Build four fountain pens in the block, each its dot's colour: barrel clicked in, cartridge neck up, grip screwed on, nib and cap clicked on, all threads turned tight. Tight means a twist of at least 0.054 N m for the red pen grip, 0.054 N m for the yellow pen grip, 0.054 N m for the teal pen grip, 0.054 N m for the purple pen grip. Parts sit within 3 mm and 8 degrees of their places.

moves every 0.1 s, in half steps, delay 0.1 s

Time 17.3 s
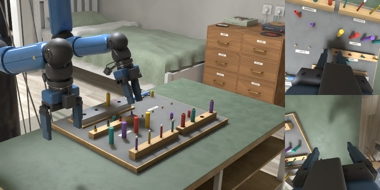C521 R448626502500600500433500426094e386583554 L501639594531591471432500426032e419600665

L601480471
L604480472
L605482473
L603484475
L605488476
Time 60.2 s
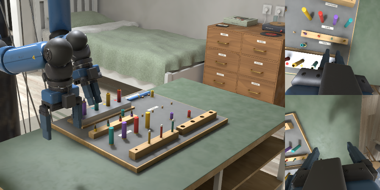C521 R448626502500600500433500426094e386583554 L464635575531591471433500426022e417600668

L577490436500500500500
L577492439
L577494439
L576496438
L576496438
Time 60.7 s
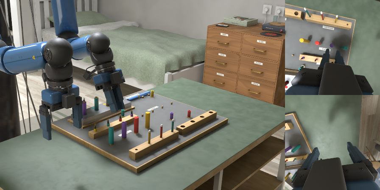C521 R448626502500600500433500426094e386583554 L486633557531591472433500426022e430596645

L577500436
L574504439
L566512448
L554518458
L531522475
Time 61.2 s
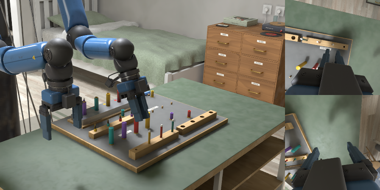C521 R448626502500600500433500426094e386583554 L506633540531591472433500426022e444586626

L514522491
hold
L498504504
hold
hold
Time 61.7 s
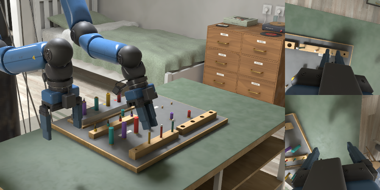C521 R448626502500600500433500426094e386583554 L511637536531591471433500426022e448582622

hold
L498510504
L498520504
L498520504
L498514504
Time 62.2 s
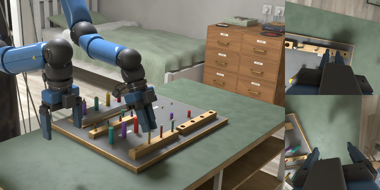C521 R448626502500600500433500426094e386583554 L510640536531591472433500426022e448582622

L499508506
L499504506
hold
L498500504500500500478
hold
hold
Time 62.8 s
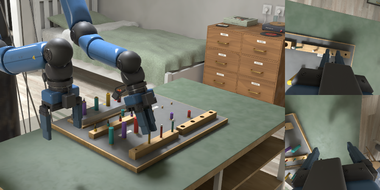C521 R448626502500600500433500426094e386583554 L510641536531591471433500426022e448582622

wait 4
L501502504
hold
hold
L500488503
L500470503
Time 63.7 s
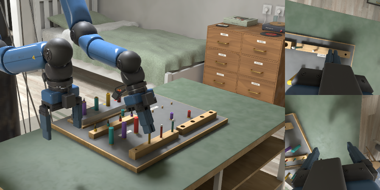C521 R448626502500600500433500426094e386583554 L510641536531591471432500426006e448582622

L500450503
L496438508
L486440527
L477450550
L466460572
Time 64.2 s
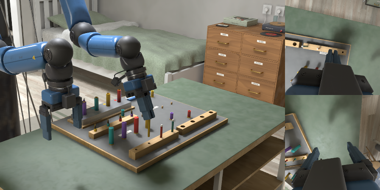C521 R448626502500600500433500426094e386583554 L509628538531591471432500426006e447584624

L458468584
L454474592
L453476593
L453480593
L453484593
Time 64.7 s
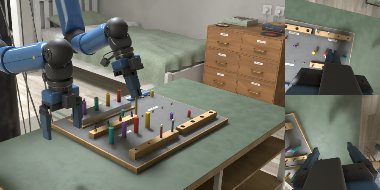C521 R448626502500600500433500426094e386583554 L498619559531590471432500426006e436594640

L454488595
L452490596
L452492596
L452494596
L452500596
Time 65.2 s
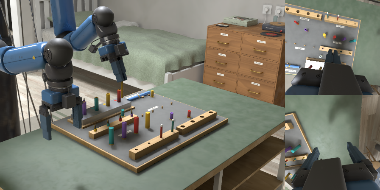C521 R448626502500600500433500426094e386583554 L484614584531591471432500426006e423599659

L451506595
L458514584
L466520569
L480524548
L492524525
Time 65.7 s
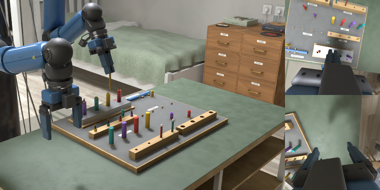C521 R448626503500600500433500426094e386583554 L472615606531591471433500426006e406598679

L499516511
L501508504
hold
hold
hold
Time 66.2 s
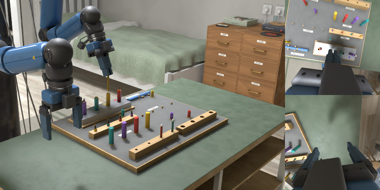C521 R448626502500600500433500426094e386583554 L471619609531591472433500426006e402597682

hold
hold
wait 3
L502502506
hold
hold
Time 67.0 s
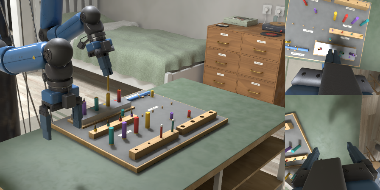C521 R448626502500600500433500426094e386583554 L471618609531591471433500426006e402597682

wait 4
L501510504
L499516506
L499516506
L501516504
L501522504
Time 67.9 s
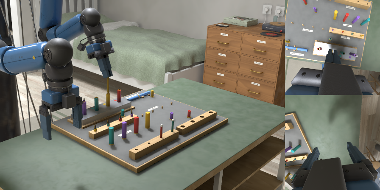C521 R448626502500600500433500426094e386583554 L471621609531591472433500426006e401597683

L501528504
L501538504
L501548504
L501550504
L501550504
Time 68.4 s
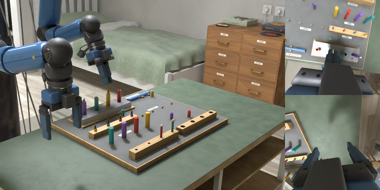C521 R447626502500600500433500426094e386583554 L471628609531591471433500426006e399596685

L501542504
L501532504
L501522504
L499518506
L501512507
